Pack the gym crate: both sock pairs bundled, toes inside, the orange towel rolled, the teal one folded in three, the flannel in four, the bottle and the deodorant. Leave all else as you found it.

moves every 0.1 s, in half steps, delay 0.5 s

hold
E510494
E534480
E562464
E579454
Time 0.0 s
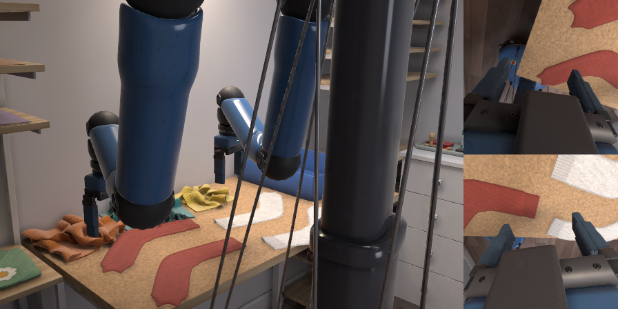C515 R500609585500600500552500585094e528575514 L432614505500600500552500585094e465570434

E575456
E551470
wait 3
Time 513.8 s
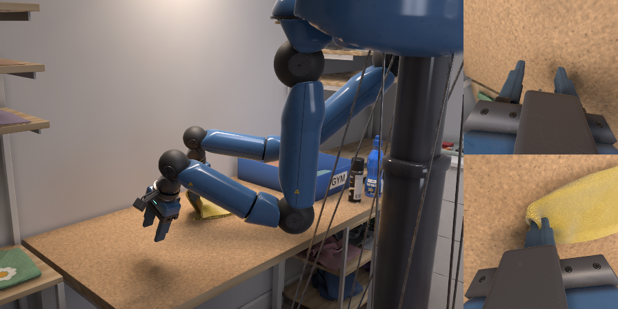C515 R471642626497595531575481564004e553586603 L449637550471591530562542434049e540612524

R498502499500500500510
R497502497500500500514
R495504496
R494504495502502501520
R494504495
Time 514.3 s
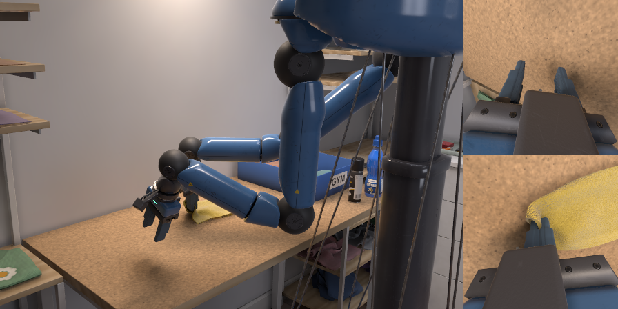C515 R469648624499595532574479564004e549583601 L449637550471591530562542434049e540612524

R495502496
hold
hold
R500500500
hold
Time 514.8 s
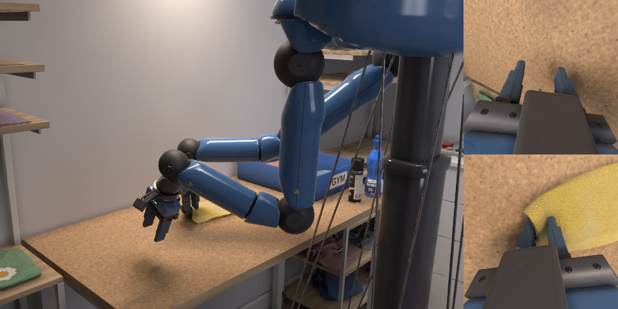C515 R468649623499594533575479563024e548581601 L449637550471591530562542434049e540612524

hold
R496486492497500503506
R493470487496498505514
R499452494493498505500
R512440507489500507521
R528442523489500507500
R539454534491500508506
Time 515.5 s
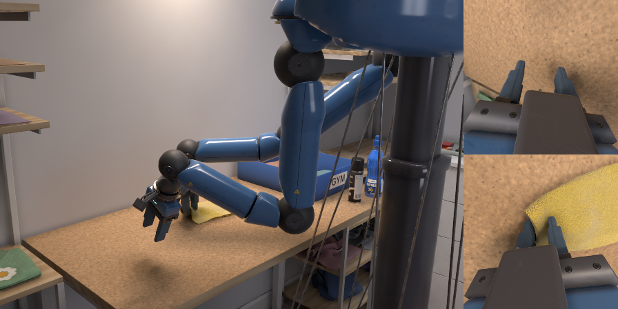C515 R468649623498594533575479563024e547580601 L449637550471591530562542434049e540612524

R543474540492500507500
R543492542492502504503
R545502544493502502500
R548504546495500503503
R552504550495500503500
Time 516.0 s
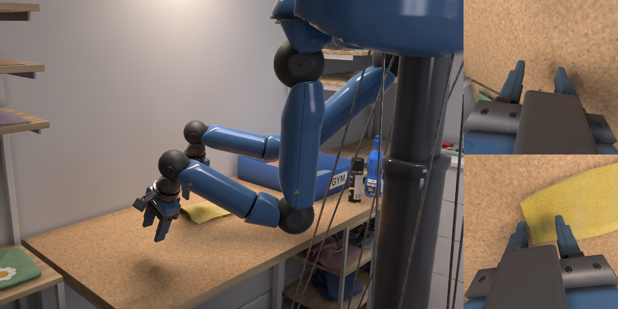C515 R471635624492596525575489565048e553587603 L449637550471591531562542434049e540612524

R554504551496500502500
R546504542496500502500
R533504532496500502500
R517502517
R506500505500500500503
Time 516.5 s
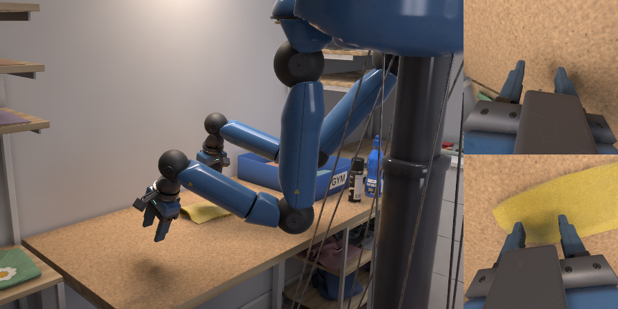C515 R483634636487597519576497565054e565596609 L449637550471591531562542434049e540612524

hold
hold
hold
hold
hold
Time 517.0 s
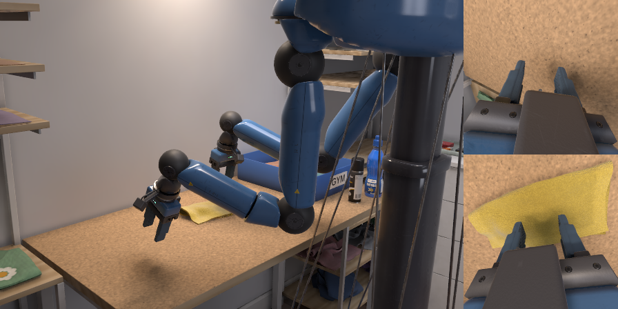C515 R492634645486598516576501565054e574600612 L449637550471591530562542434049e540612524

R497512503498500496497
R496526505493500492500
R495540506489498491500
R496550505486496489500
R499556504489496488495
R499554502491498492500
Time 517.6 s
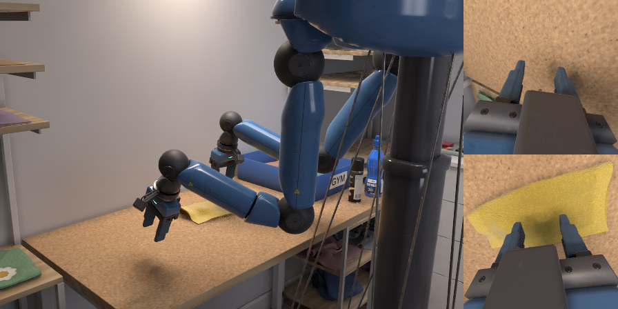C515 R492635645486598516576500565057e574600612 L449637550471591530562542434049e540612524

R501544498494498495500
R501530498498500499500
R502516501
hold
R500500500500500500497
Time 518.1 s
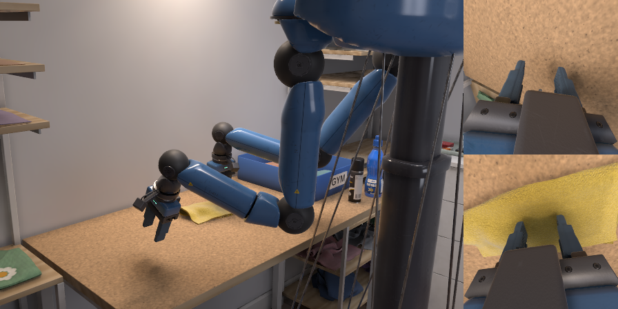C515 R491648646496600506574499567049e569597616 L449637550471591530562542434049e540612524

R500500500500500500496
R500500500500500500509
hold
hold
hold
hold
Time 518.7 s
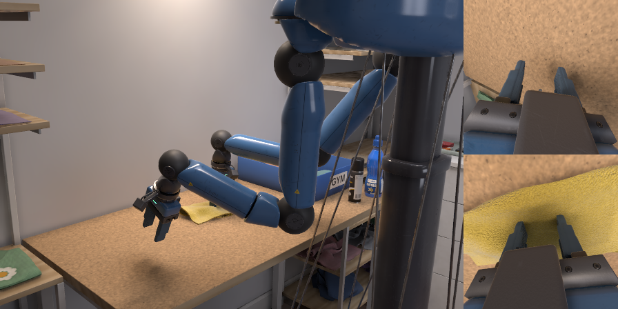C515 R491653646497600504574500567049e568596616 L449637550471591530562542434049e540612524

hold
hold
hold
R500504500
hold
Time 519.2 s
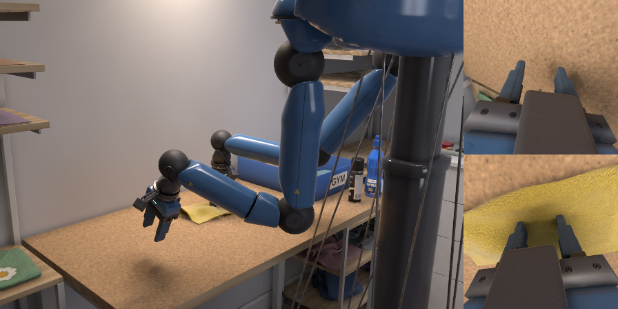C515 R491653646497600504574500567048e568596616 L449637550471591530562542434049e540612524

hold
R502504501
hold
R500504500
R500506500
R500506500500500500495
hold
R502504501
hold
R500506500501500498505
R501506498501500498507
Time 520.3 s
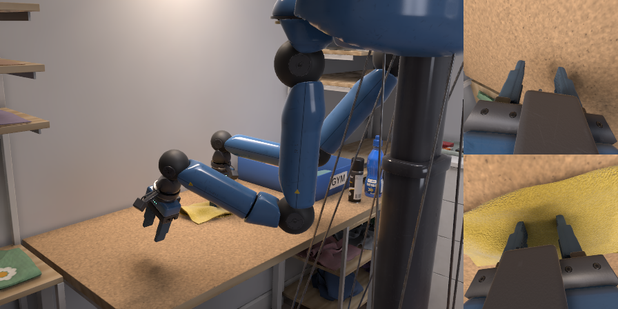C515 R491654646497600504574500567048e568596616 L449637550471591531562542434049e540612524

R503506500500500500500
R502506501
R502506501498500499505
hold
R503506500500500500507
hold
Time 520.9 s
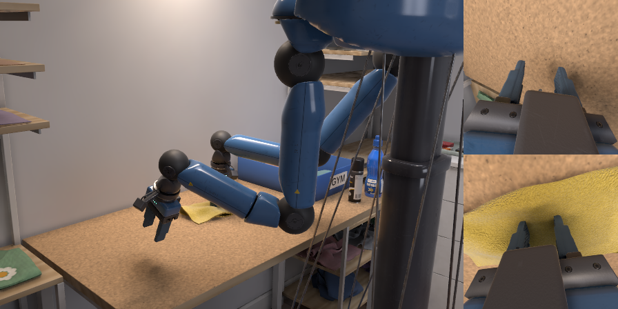C515 R491654646497600504574499567041e568596616 L449637550471591531562542434049e540612524

R503506500501500498490
R503506500501500498490
hold
hold
R501506498498500499495
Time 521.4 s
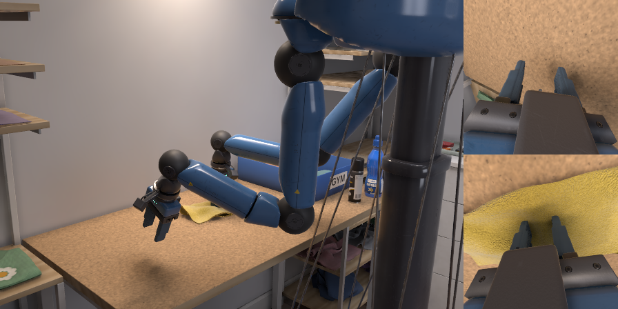C515 R491654646497600504574500567035e568596616 L449637550471591531562542434049e540612524

hold
hold
R501508498500500500500
hold
R501506498
R501506498500500500495
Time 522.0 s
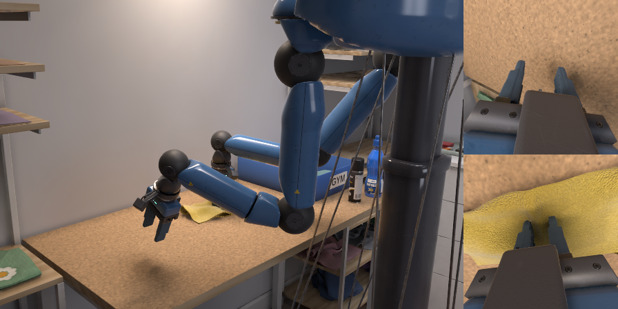C515 R491654646497600504574499567026e568596616 L449637550471591531562542434049e540612524

hold
R501508498498500499495
hold
R501506498
hold
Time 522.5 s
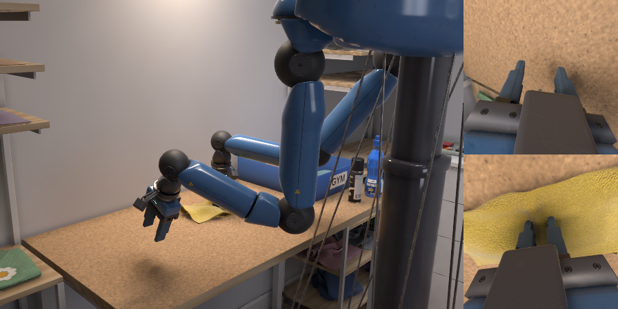C515 R492654646497600504574499567022e568596616 L449637550471591531562542434049e540612524

R501506498500500500495
hold
R500508497500500500497
hold
R501506498
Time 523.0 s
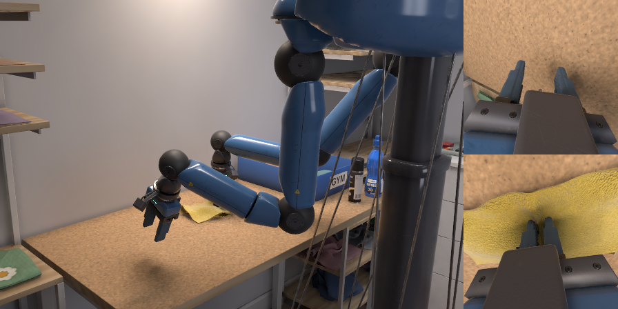C515 R492654646497600504574499567015e568596616 L449637550471591530562542434049e540612524

hold
R500506500497500500497
hold
R501508498500500500500
hold
R500506500
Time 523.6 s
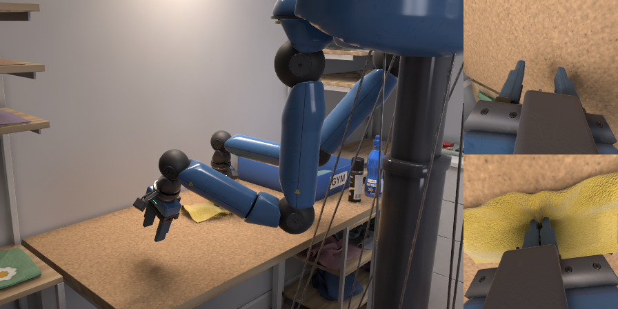C515 R492654646497600505574499567007e568596616 L449637550471591531562542434049e540612524

R500506500500500500505
hold
hold
hold
hold
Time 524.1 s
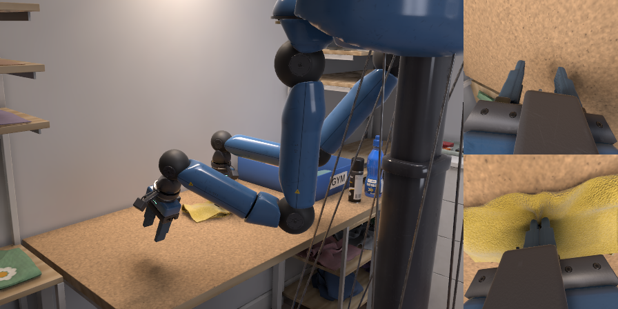C515 R492654646497600504574499567005e568596616 L449637550471591531562542434049e540612524

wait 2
R500492500
R501480498
R500470497
R498458499
R500452500
R500454500
R500464500
R500476500
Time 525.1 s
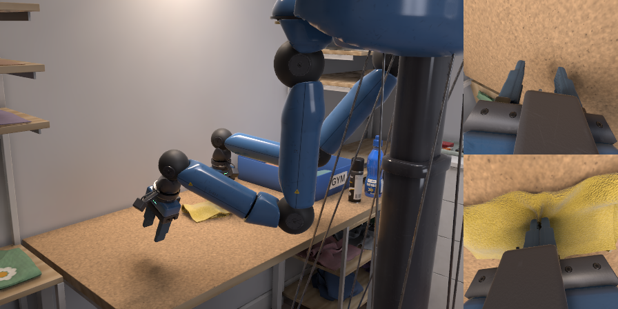C515 R492651646497600504574499567005e568596616 L449637550471591530562542434049e540612524

R500488500
R500494500
hold
hold
hold
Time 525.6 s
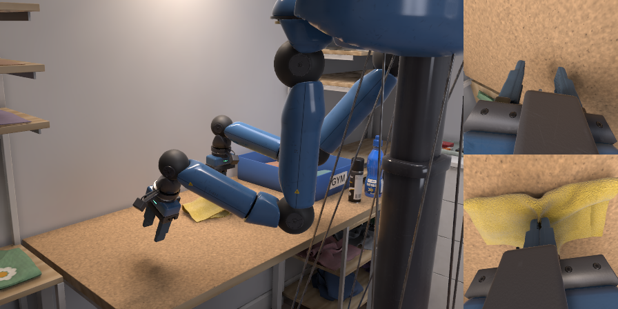C515 R491640646497600504574499567005e567596616 L449637550471591530562542434049e540612524

hold
hold
R500500503
hold
R500500500
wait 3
R509500495
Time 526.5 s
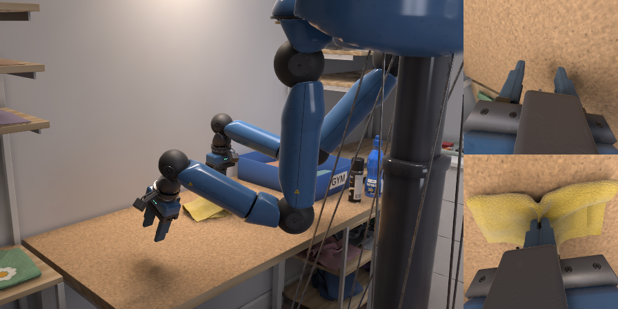C515 R492639646497600504574499567005e567595617 L449637550471591530562542434049e540612524

R518500487
R525504482
R529506480
R526512480
R518518484
R514528488
R512536492
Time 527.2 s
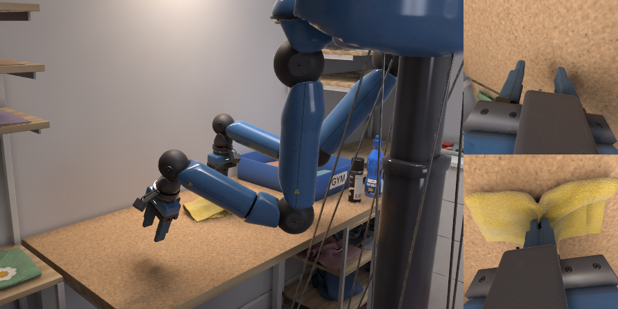C515 R493639645497600504574499567005e569597616 L449637550471591530562542434049e540612524

R508536493
R504528495
R503516500
hold
R500500500
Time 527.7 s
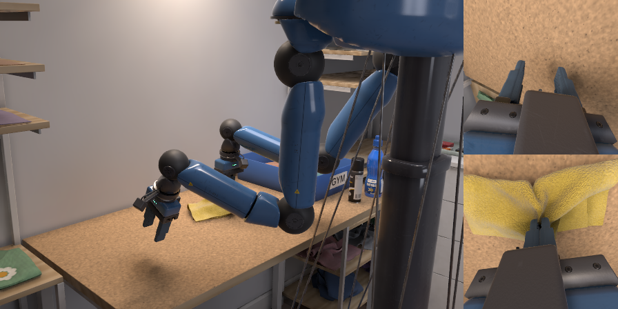C515 R499644640497600504574499567005e575601613 L449637550471591530562542434049e540612524

hold
hold
hold
R500498500500500500510
R500498500500500500504
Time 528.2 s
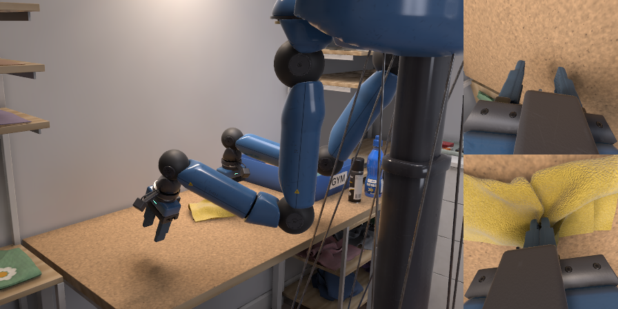C515 R500650639497600504574499567005e577602612 L449637550471591530562542434049e540612524

R500498500500500500515
hold
R502498501500500500521
R502496501
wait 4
R500488500500494500500
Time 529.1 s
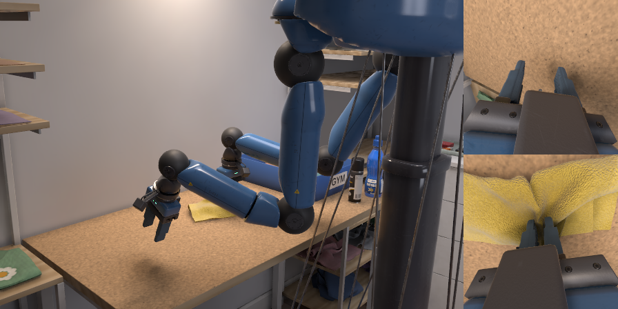C515 R501649640497600504574499567022e577602612 L449637550471591530562542434049e540612524

R503476500500486500504
R504464501500478500500
R507458501500470500507
R506458502499468502500
R507466503498468499500
R507478503500468500500 L502500501498500499500
R507490503500468500500 L503500503497500497500
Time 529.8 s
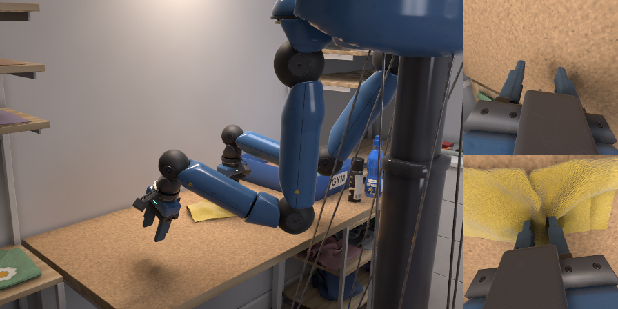C515 R501647640497600504570499571026e577602612 L449637550471591530562542434049e540612524

R510498503501468498500 L505500507495500496500
R511500506504470498503 L507500511494498495497
R511500506504470498500 L511500519495498493500
R512500507503468500500 L514500524495500493500
R512500507503468500500 L518502532494502495500
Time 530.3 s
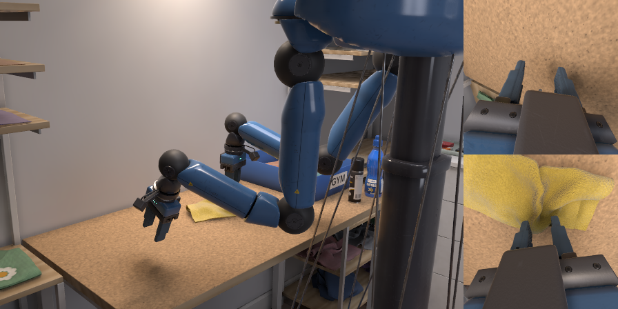C515 R502637640495600502547500589033e577602613 L449637550471591530562541434049e540612524

R512500507504468498500 L520502539494500495497
R514500508504468498500 L523500544495500493500
R514500508503470500500 L525500549493500492500
R514500508503470500500 L527502555493500492500
R515500510504468498500 L531502564495500493497
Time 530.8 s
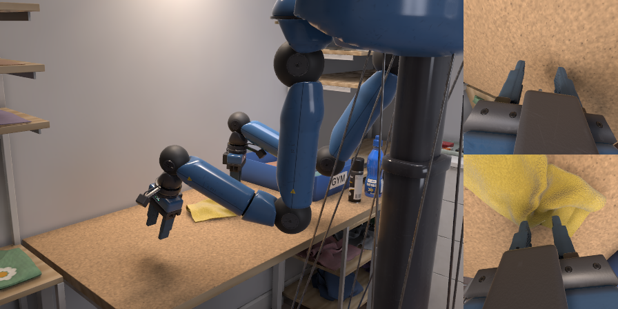C515 R505637642495600503518497598036e579603613 L452637554476594525565535432048e538612524

R517502511504468498500 L533500568494500495500
R517502511503468500500 L536500570494500495500
R517502511503468500500 L538500577495500493500
R517502511503470500500 L539500583495500493500
R518502512503470497500 L542502585495502493500
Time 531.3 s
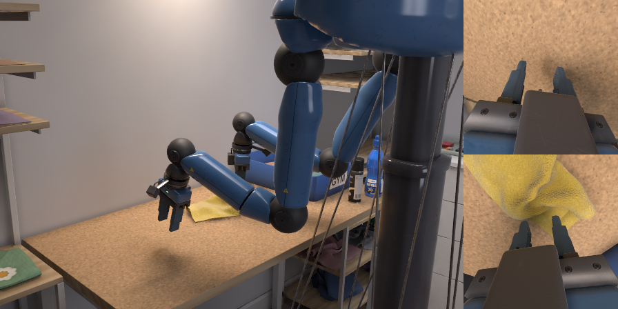C515 R509637644495600505488494599036e582604613 L458638566482596519567527430045e536612525

R520502514503468497503 L544502589495502493497
R520502514503468500500 L547502595495500493500
R520504514503470500500 L546500596495500493500
R517504511503476500500 L537500579497500495500
R511502509503482500500 L527500555498500496500
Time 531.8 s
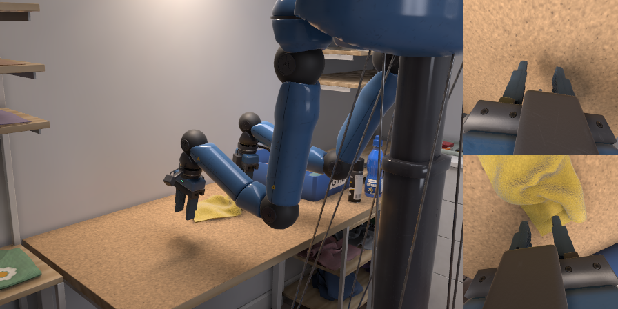C515 R513638647494600507459491591036e586606612 L468638587486598513568519429042e531611531

L515500530
hold
hold
hold
hold
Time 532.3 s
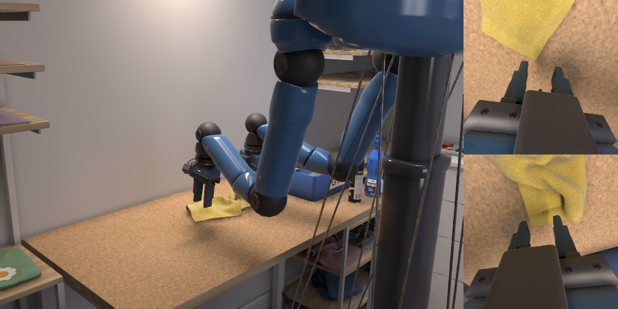C515 R519639651493600507435490575039e590607612 L479639611492599508569511428039e525609544

hold
R495504496498498499500 L498506499498506499500
R489512494495498496497 L495514496498514499500
R485520490494500495500 L491524495498524499500
R483526489492500494500 L490530497498530499500
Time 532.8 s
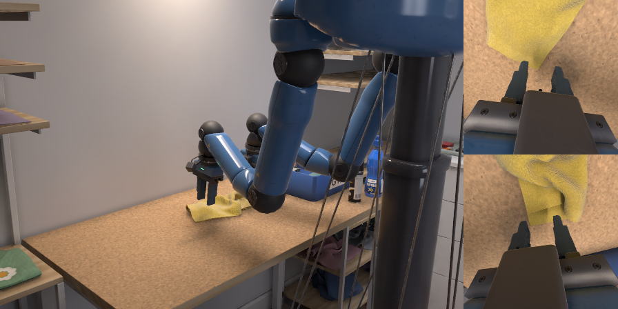C515 R519639651493599508432490573039e590607612 L481639615493599508569511428039e525608547

R486530492493500492500 L490534500497532497500
R492532494495500493500 L492536501497530497500
R495536496495500496500 L493538502498518499500
R500536497 L495538506500508500500
R500530500 L496532505
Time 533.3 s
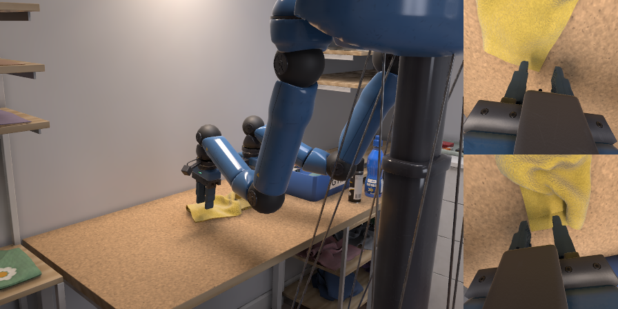C515 R517642650496600504431494573036e588606613 L480643614495600507558509419039e524608546

R502522501 L496522505
R503512500
R500504500500500500497 L500506500
R500502500500500500509
hold
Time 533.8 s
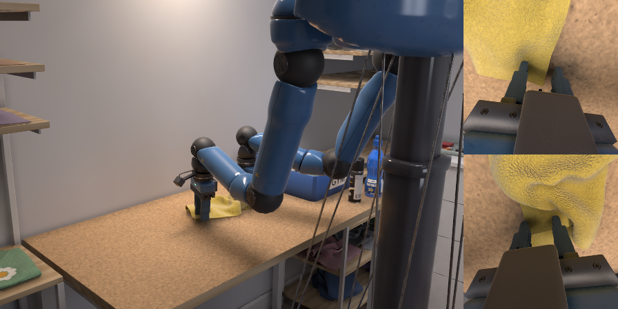C515 R515652648501600500431500573036e585605614 L478653615498600506543506410039e523608546

hold
hold
hold
hold
hold
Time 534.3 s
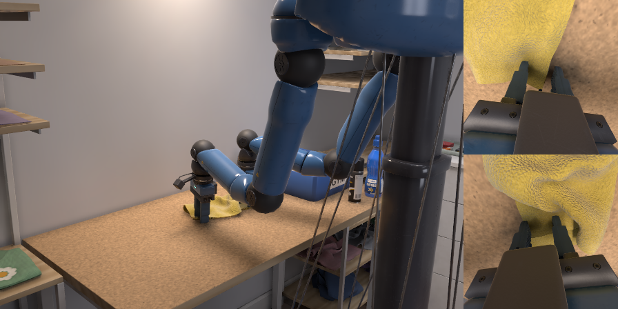C515 R515654648500600500431500573036e586605613 L478654616497600507543507410039e523608546

R496502502 L499506502500500500494
R495502503 L497506503
R495502503 L496506505
R495502503 L495506506500498503500
L495506506
L496504505502500501500
R499502502 L499506502504500501494
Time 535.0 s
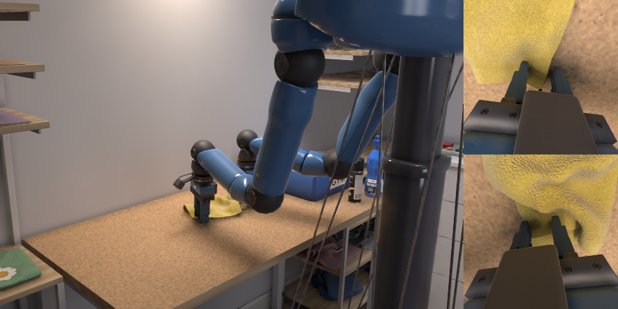C515 R515654648500600500431500573035e586605613 L478654616497600507543508410039e524608546

L497506503
L499504502503500503494
L497504503503500503500
L497506503503500503494
L497506503
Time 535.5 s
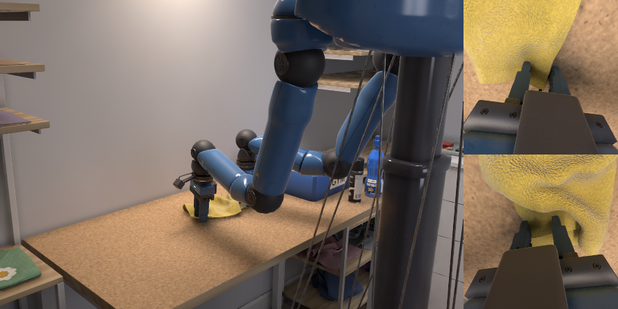C515 R514654649500600500431500573035e585605614 L477654617495599510543511410027e524608546

L499506502502498501494
hold
L498506499500500500497
hold
L498506499498500499497
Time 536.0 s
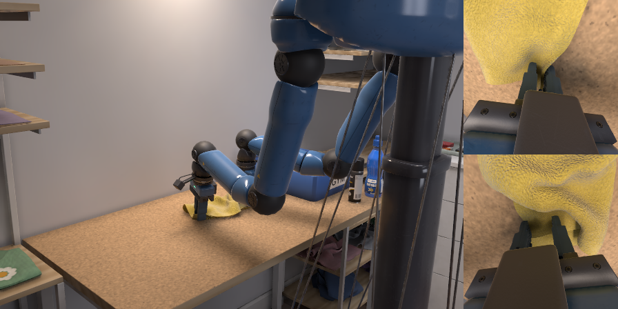C515 R514654649500600500431500573035e585605614 L476654618493599514542516411015e524608545

hold
hold
hold
R499504502
R499506502
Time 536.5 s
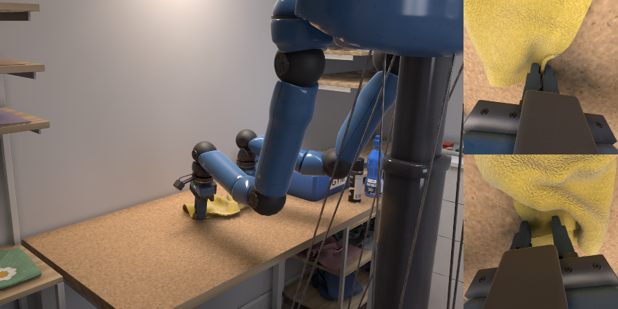C515 R514654649500600500431500573035e585605614 L476654618492598516542517411006e525608544

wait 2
R499506502
R499506502498500499494
hold
L500508500
hold
R499506502
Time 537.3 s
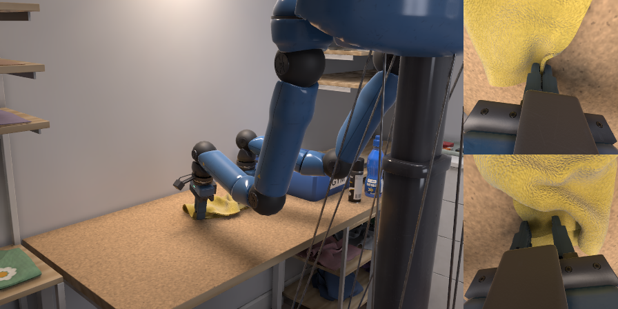C515 R514654649500600500431500573035e585605614 L476654618493599515542517411006e525608544

R500506500
R500506500500500500494
hold
R500506500500500500494
hold
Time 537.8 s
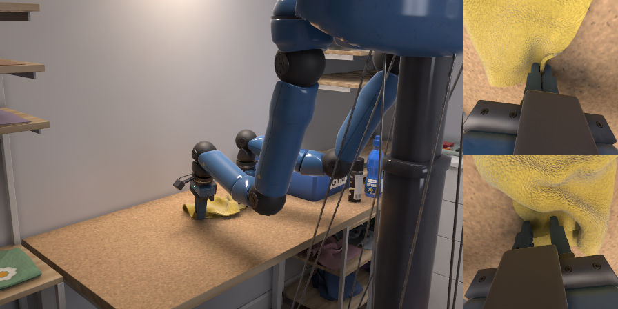C515 R514654649500600500431500573030e585605614 L476654618493599515542517411006e525608544

R500506500498498499497
hold
R500508500500500500494
hold
R500506500498500499495
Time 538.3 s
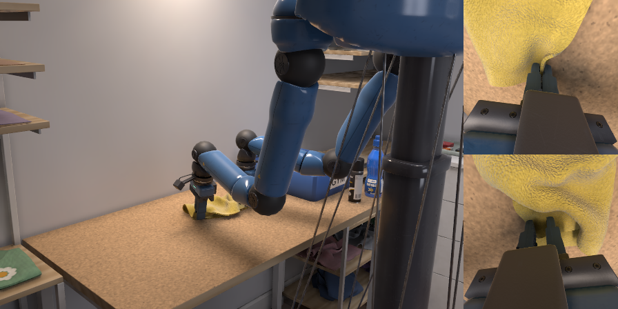C515 R514654649500600500431500573020e585605614 L476654618493599515542517411006e525608544

hold
hold
hold
R500508500500500500496
hold
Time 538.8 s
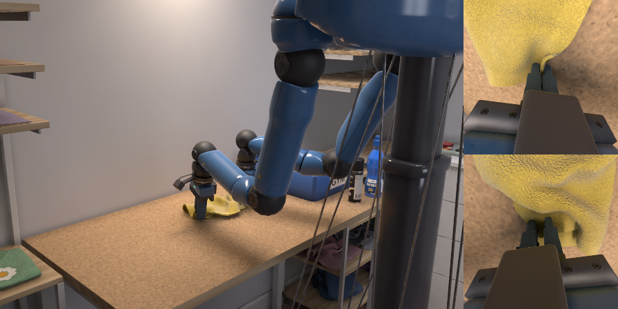C515 R514654649500600500431500572013e585605614 L476654618493599515542517411006e525608544

R502506501500500500504
hold
hold
hold
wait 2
R500498500502500501500 L500498497500496500500
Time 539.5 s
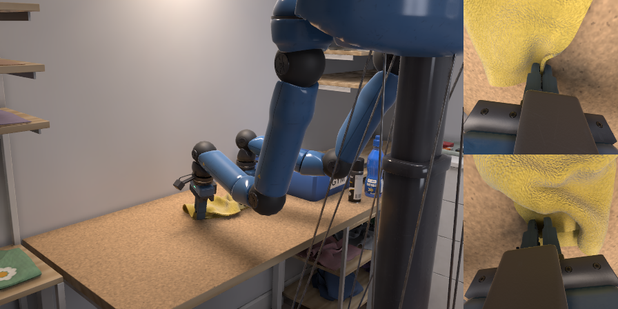C515 R514654649500600500431500573011e585605614 L476654618493599515542517411006e525608544

R500488500506500505500 L500486497502492501500
R500478503511500509500 L498476499505488504500
R499468504514500511504 L498468499506484502504
R499466507514500511500 L498464496506484502500
R501466511513500513500 L495462496505484504500
R502466517513500513500 L494462498505484504500
R504470521511500512500 L494464501505484504500
R502474520511500509500 L494472501505486504500
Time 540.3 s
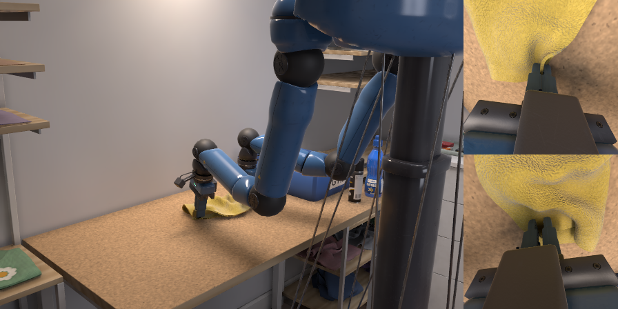C515 R514651649496600504431494572011e588606612 L476651618490598517546519414004e525609543

R502482514508500506500 L496480499503490503500
R501490508 L497490497
R500496503502500501500
L499500502
hold
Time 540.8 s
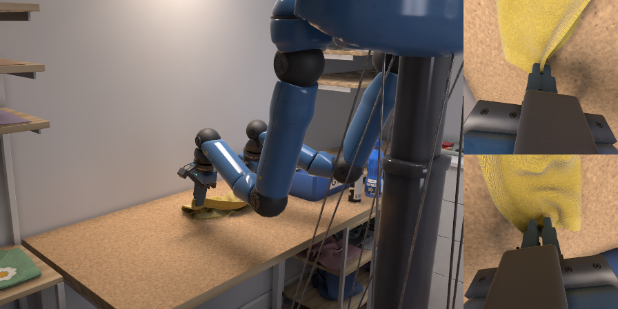C515 R515642653485597516433478571011e593608610 L475641618485597520558525423004e526609543

hold
hold
L503500500
hold
hold
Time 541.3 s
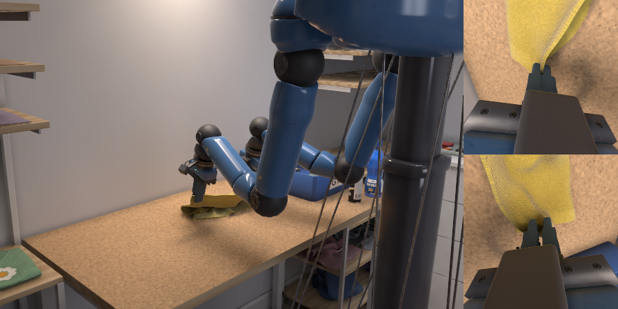C515 R515639655482596520434473570011e594608610 L474639617483596520561527426004e526609543

L500500500
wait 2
R501490508502500501500 L496488502503498503500
R501480518503500503500 L491474505505494504500
R501468524505500507500 L489462507506492505500
R504458524507500508500 L491452505508492506500
R507456516508500506500 L496450502509492508500
R509456508509500508500 L500450497509496508500
